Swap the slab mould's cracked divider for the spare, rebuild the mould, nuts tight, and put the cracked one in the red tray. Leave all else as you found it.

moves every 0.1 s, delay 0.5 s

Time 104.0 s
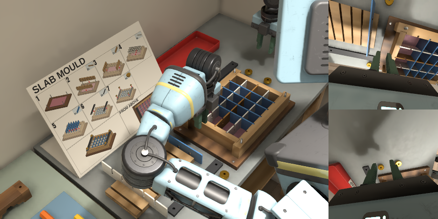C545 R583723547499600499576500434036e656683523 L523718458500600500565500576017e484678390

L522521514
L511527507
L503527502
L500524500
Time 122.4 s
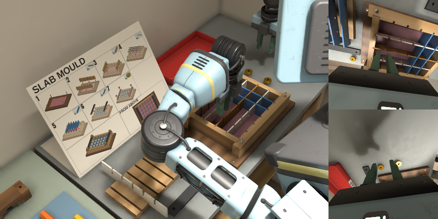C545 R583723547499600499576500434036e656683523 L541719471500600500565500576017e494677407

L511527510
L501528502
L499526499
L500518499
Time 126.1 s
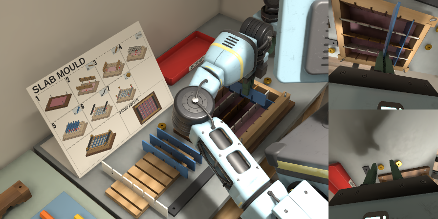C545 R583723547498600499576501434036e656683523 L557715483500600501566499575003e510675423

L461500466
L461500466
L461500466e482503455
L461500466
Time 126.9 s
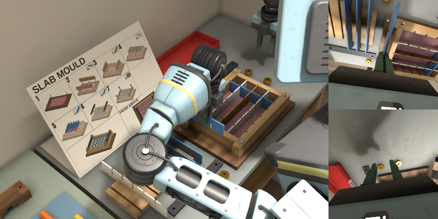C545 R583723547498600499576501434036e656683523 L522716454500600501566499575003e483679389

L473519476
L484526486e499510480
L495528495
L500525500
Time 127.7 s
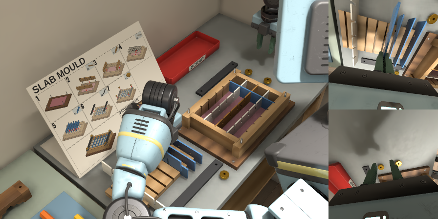C545 R583723547498600499576501434036e656683523 L493723430500600501566499575003e476687356

hold
hold
hold
hold
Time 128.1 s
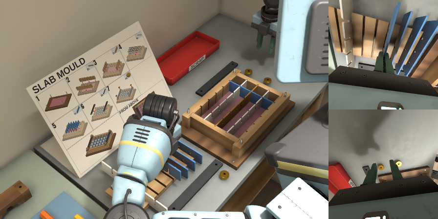C545 R583723547498600499576500434036e656683523 L493732430500600501565500576003e476690355

L500503500
L500506500
L500507500
L500506500
L500506500
L500506500
L500506500
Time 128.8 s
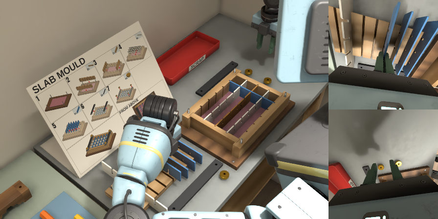C545 R583723547498600499576500434036e656683523 L493732430500600501565500576003e476691355

L500506500
L500505500
L500504500
hold
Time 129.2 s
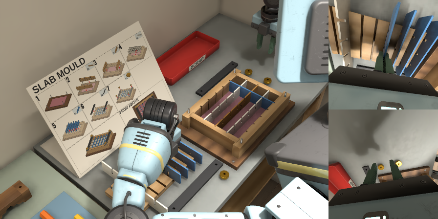C545 R583723547498600499576500434036e656683523 L493735430500600501565500576003e475692355

hold
L500502500500500500514
hold
L500501500
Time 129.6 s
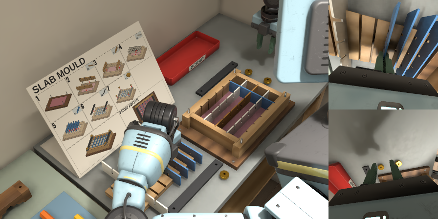C545 R583723547498600499576500434036e656683523 L493737430500600501565500576003e475693355

hold
hold
Le500503501
Le500508502
Le500511503
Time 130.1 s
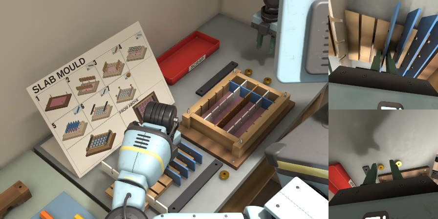C545 R583723547498600499576500434036e656683523 L493738430500600501565500576017e475693355

L500497500
L500492500
L500483500
L500476500
L502467502e500484505
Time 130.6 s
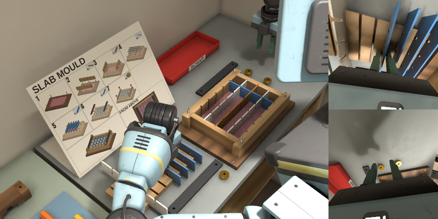C545 R583723547498600499576501434036e656683523 L493738430500600501565500576017e475695355

L505461505e501481513
L517469515e501487525
L531485527
L538497534
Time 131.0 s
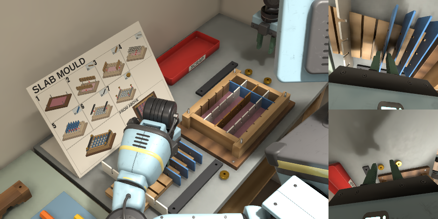C545 R583723547499600499576500434036e656683523 L493733430500600501565499576017e475695355

L540499537
L541500536
L540500536
L540500536e517492546
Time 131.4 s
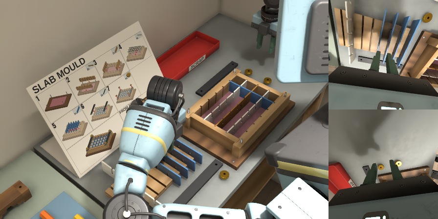C545 R583723547499600499576500434036e656683523 L498719434500600501565499576017e476689361

L540500536e521492544
L541499536e524492543
L540500535
L540500535
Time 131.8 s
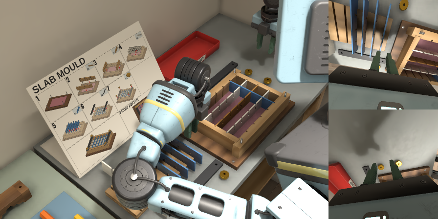C545 R583723547499600499576500434036e656683523 L516719449500600500565500576017e479687382

L540499536
L540499536
L540500536501501500500
L540500536
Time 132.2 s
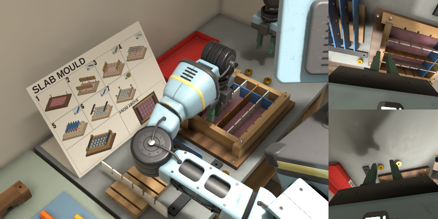C545 R583723547499600499576500434036e656683523 L531719463500600500565500576017e488684401

L539500535
L535507531
L528517525
L517525516
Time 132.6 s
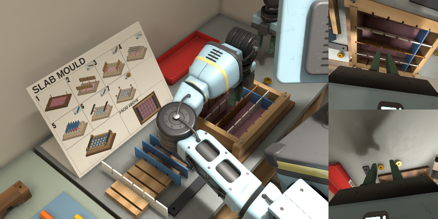C545 R583723547499600499576500434036e656683523 L551718480500600500565500576017e503682418

L505528506
L500526501
L499522499
L500514500
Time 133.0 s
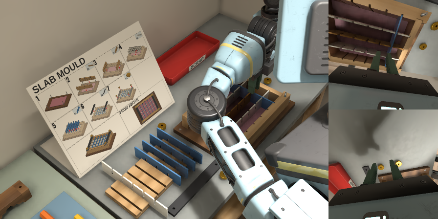C545 R583723547498600499576500434036e656683523 L567721494500600500566500575017e521681431

L500505500
hold
hold
hold
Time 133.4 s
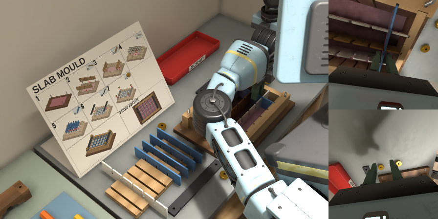C545 R583723547499600499576500434036e656683523 L570732497500600501566499575017e525687434

hold
hold
L500500500500500500483
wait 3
L500499500
L500495500
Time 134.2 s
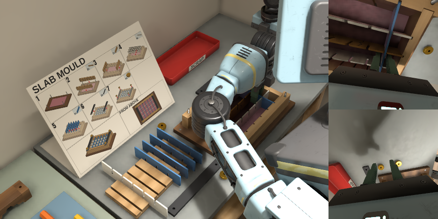C545 R583723547498600499576500434036e656683523 L570734497500600501566499575017e525689434

L500489500
L500482500
L500475500
L500476500
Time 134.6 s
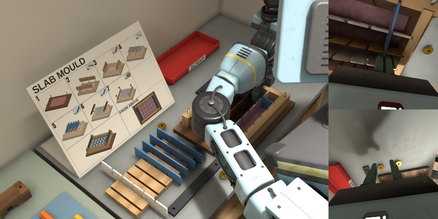C545 R583723547498600499576500434036e656683523 L570734497500600501566499575003e525689434

L500486500
L500496500
hold
hold
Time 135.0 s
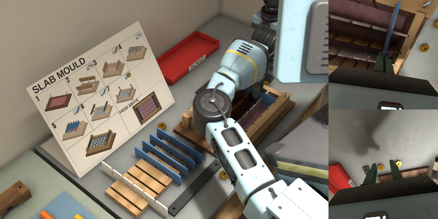C545 R583723547498600499576500434036e656683523 L570728497500600501566499575003e525686434

R500498500e499506501 L500498500
R500491500e495513502 L500491500e501496500
R500483499e491513501 L500483500e502488499
R500477499501500500500e489508500 L500477500e503479498
R500476499e488503498 L500475499e503476497
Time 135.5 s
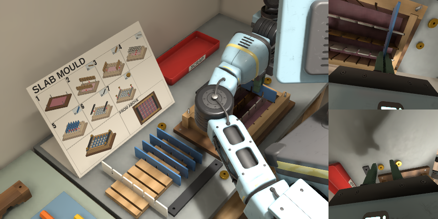C545 R583723547498600499576500434036e656683523 L570723497500600501566499575003e526683434

R500479500e489498497 L500478499e503478498
R500484500e493492497 L500484500e502481498
R500494500499500499500e497493498 L500493501
L500500501
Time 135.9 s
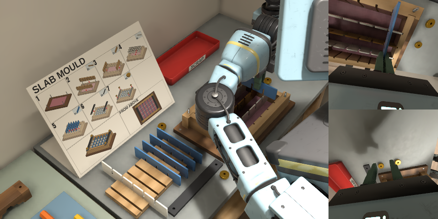C545 R583718547498600499576501434036e654687523 L570719497500600501566499575003e527680434

hold
hold
hold
L492500492
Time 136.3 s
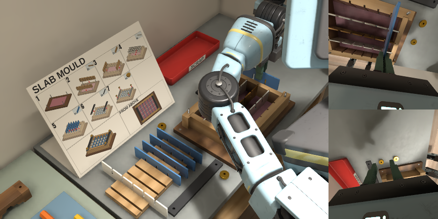C545 R583709547498600500575501434036e650686522 L570709496500600501566499575003e528670433

L482501483
L471502474
L463502467
L460502463e454495467
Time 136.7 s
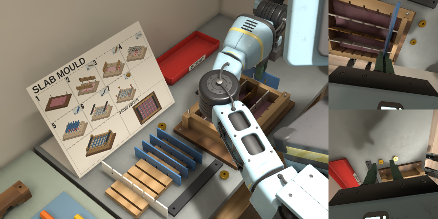C545 R583709547499600499575500434036e650686522 L570710497500600501566499575003e528670433

L459503462e457492463
L459503463e461498462
L459503463
L459503463
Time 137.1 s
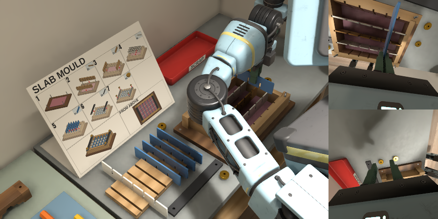C545 R583709547499600499576500434036e650686522 L563710490500600501566499575003e519671428

L460502463
L460503463
L460503463
L460503463e481502453
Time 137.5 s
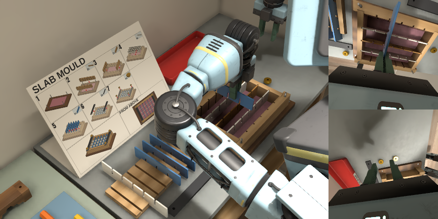C545 R583709547499600499576500434036e650686522 L545711475500600502566499575003e500670413

L460503463
L459503463
L459503463
L460503464
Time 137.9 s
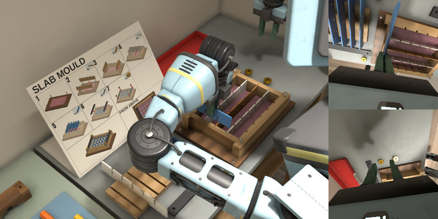C545 R583709547499600499576500434036e650686522 L529712461500600502566499575003e486673394

L461504464
L463510467
L469518471e502506465
L481525483
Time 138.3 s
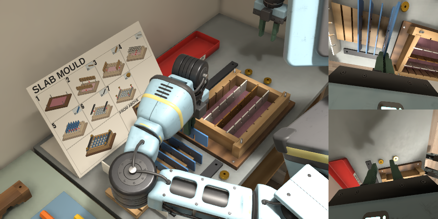C545 R583709547499600499576500434036e650686522 L509714443500600501566499575003e479675373

L494529494
R500501501 L500528500
L500522501
L500512500
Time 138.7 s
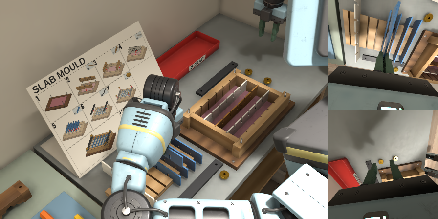C545 R583709547499600499576500434036e650686522 L494716429500600501566499575003e477679353

hold
L500500500
hold
hold
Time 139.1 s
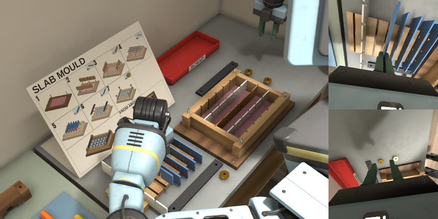C545 R583709547499600499575500434036e650686522 L487728423500600501566499575003e477683346

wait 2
L500504501
L500507501
L500508501500499500500
L500506501
L500505500
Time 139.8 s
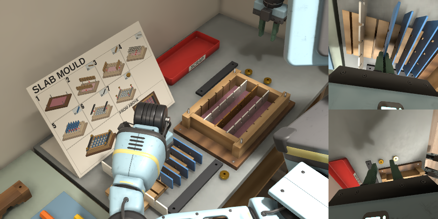C545 R583709547499600499576500434036e650686522 L487731423500600501566499575003e477684346

L500505500
L500506500
L500507500
L500506500
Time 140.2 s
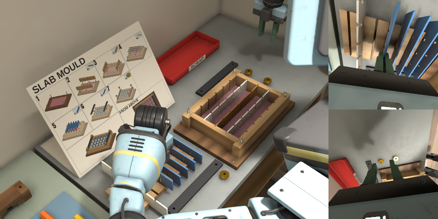C545 R583709547499600499576500434036e650686522 L487734424500600501565499576003e477685346

L500503500
L500502500
hold
hold
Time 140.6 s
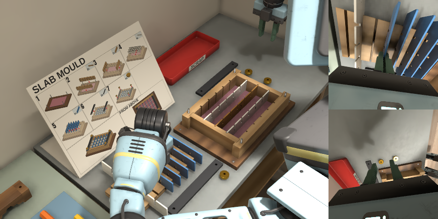C545 R583709547499600499576500434036e650686522 L487737424500600501565499576003e477686346

hold
hold
hold
hold
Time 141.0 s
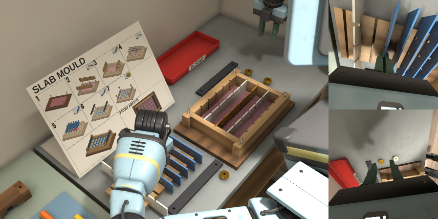C545 R583709547499600499576500434036e650686522 L487738424500600501565499576003e477687346

hold
R495501491500500500481e501498500 L500502500500500500514
R490503480e502496500 L500501500
R484505467e501491500 L500497500
R479506459e498485499 L500490500
R477506454501500500500e492483499 L500482500
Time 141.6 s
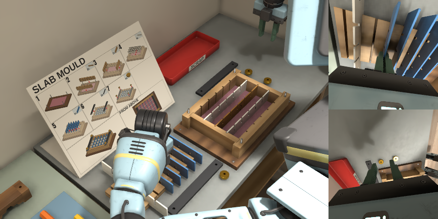C545 R583709547499600499576500434036e650686522 L487738424500600501565499576003e477687346

R476507453e489481499 L500477500e500490502
R477508453e483487497 L500481499
R476505452 L498484499
R477508452 L495491497
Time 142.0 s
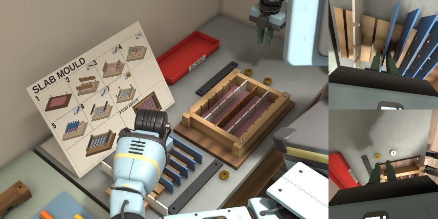C545 R578711536499600499576500434017e650684522 L487737424500600501565499576017e477687346

R476508453 L491493495
R476507453 L489496493
R477508453e468500490 L487499491
R480514458e472502490 L487500491
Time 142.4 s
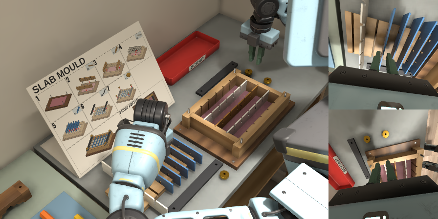C545 R569713518499600500576501435017e645676521 L487729424499600501565499576017e477683347

R483521466 L487500492
R490527481500500501500 L487500492
R496529494 L487501493
R500525500 L489500493
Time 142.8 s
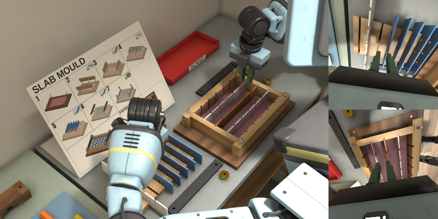C545 R559716498499600500576500434017e632678519 L484726422500600501565499576017e478682344

R500521500 L490501494499500500500
R500512500 L492503495
L494505496
R500500501 L496505497
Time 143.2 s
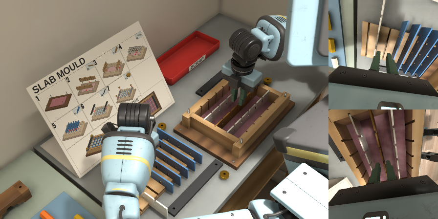C545 R552726483499600500575501434017e622681515 L477726417500600501565499576017e478682341

L497505499
L499505500
L500504500
hold
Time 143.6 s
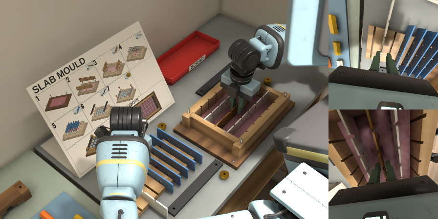C545 R552734483498600499575501434017e622686515 L473727415500600500565500576017e479682339

hold
hold
hold
hold
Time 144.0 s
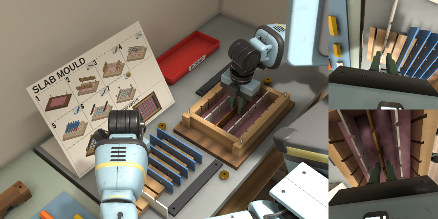C545 R552734483498600499575501434017e622686515 L472729415500600500565500576017e479683338

hold
hold
R500500500500500500483
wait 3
R500498500
R500495500
R500488500
R500480500
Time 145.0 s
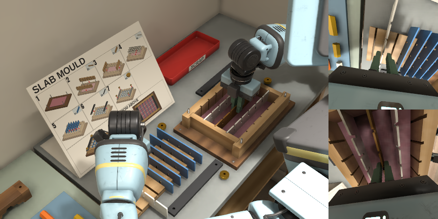C545 R552733483498600499575501434004e623686515 L472729415500600500565500576017e479683338

R500473500e498484499
R501470500e497481498
R501470499e498482498
R500475499
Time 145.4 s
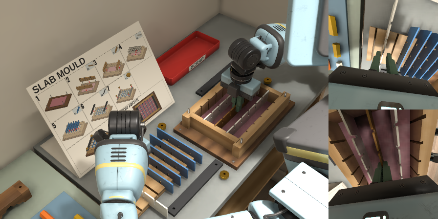C545 R552733483498600499575501434003e622685515 L472729415500600500565500576017e479683338

R500484500
hold
R500499500
hold
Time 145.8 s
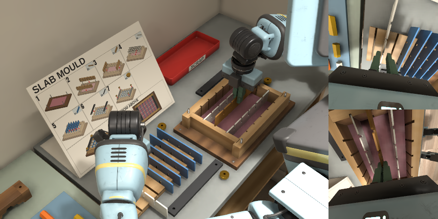C545 R552724483498600499576501434003e622679515 L472729415500600500565500576017e479684338

hold
R495499510502500502500
R489499521504500504500
R483499534506500506500
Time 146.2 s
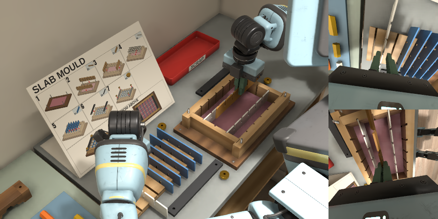C545 R552715483498600499576501434003e622675515 L472729415500600500565500576017e479683338

R478500543507500508500
R475500548508500510500e505499502
R475499550509500511500e505498502
R474498551510500511500e503500501
R474499551510500510500e500504500
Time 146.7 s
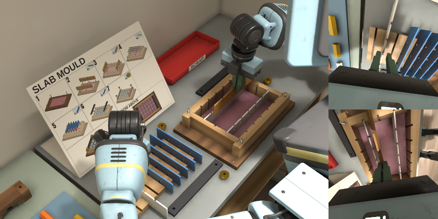C545 R550714487496600502575505435003e622675515 L472729415500600500565500576017e479683338

R474499550509500510500e498504499
R474499550509500511500e497504499
R474497550509500511500e494502497
R474499550509500510500
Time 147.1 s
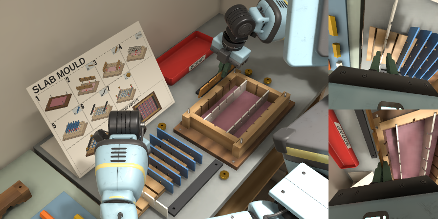C545 R539714507482598513574522436003e623675515 L472729415500600500565500576017e479684338

R473497550510500511500
R474501549510500511500
R475504547509500510500
R479511541508500509500
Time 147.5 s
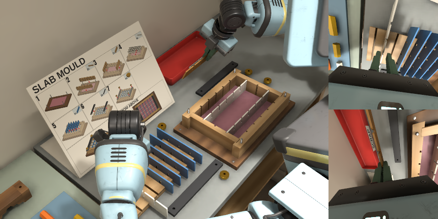C545 R528714529468591526569541440003e622676515 L472729415500600500565500576017e479684338

R486521525505500506500
R494528509
R498527501501500501500
R500522500
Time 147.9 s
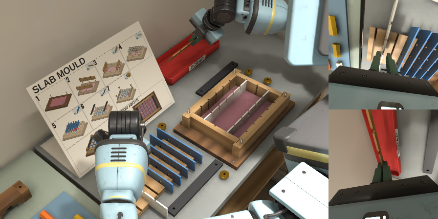C545 R517713551455581538561559447003e616679512 L472729415500600500565500576017e479683338

R500512500
R500504500
hold
hold
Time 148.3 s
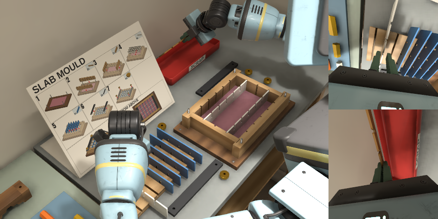C545 R511721562449574543556567451003e611685509 L472729415500600500565500576017e479683338

hold
hold
hold
R500509500
